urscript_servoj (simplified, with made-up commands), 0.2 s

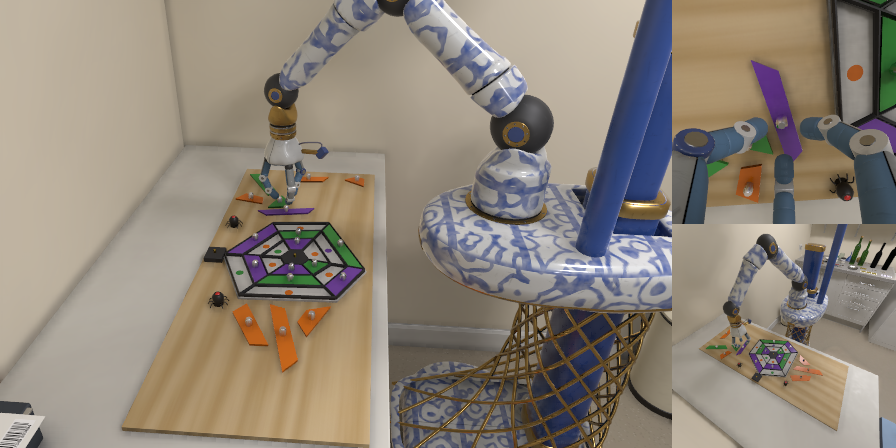R joints 23 44 6 95 -7 42 -67, 533 -156 61, -1 0 -100, 59 81 -1, 33, tips 0 -25 147, 21 12 146, -21 12 147. Torso joints 533. Base. Camera 348 993 675, 5 -86 -51, -100 -7 2
servoj([0.3940, 0.7631, 0.1075, 1.6607, -0.1188, 0.7303, -1.1653])
rq_move(196)
set_thumb([0.000, -0.025, 0.147])
set_index([0.021, 0.012, 0.146])
set_middle([-0.021, 0.012, 0.147])
set_torso([0.533])
set_base([0.000, 0.000, 0.0000])

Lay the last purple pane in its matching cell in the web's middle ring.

servoj([0.3930, 0.7636, 0.1036, 1.6614, -0.1211, 0.7221, -1.1612])
rq_move(195)
set_thumb([0.000, -0.025, 0.146])
